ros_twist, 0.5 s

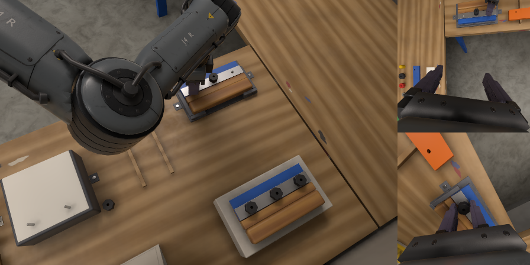R 423 -314 913, 0 0 -100, 40 92 0, 31. L 529 -16 1108, 13 -40 -91, -96 18 -21, 94. Base. Camera 225 -660 1552, 21 30 -93, 89 -46 5

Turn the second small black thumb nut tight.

right_twist: {linear: {x: 0.001, y: -0.001, z: 0.000}, angular: {x: 0.00, y: 0.00, z: -0.14}}
right_gripper: {position: 0.035}
left_twist: {linear: {x: 0.000, y: 0.000, z: 0.000}, angular: {x: 0.00, y: 0.00, z: 0.00}}
left_gripper: {position: 0.094}
cmd_vel: {linear: {x: 0.000, y: 0.000}, angular: {z: 0.000}}
